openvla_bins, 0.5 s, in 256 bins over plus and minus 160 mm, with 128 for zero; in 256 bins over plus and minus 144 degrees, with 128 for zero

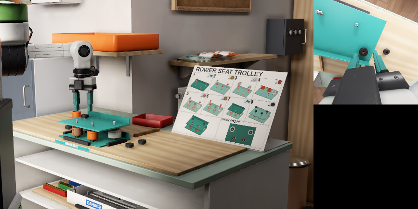R -286 13 1861, 0 98 18, -97 -5 25, 44. Base. Camera 449, 0 -98 -17

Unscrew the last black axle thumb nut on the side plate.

131 144 129 128 130 128 119 128 128 128
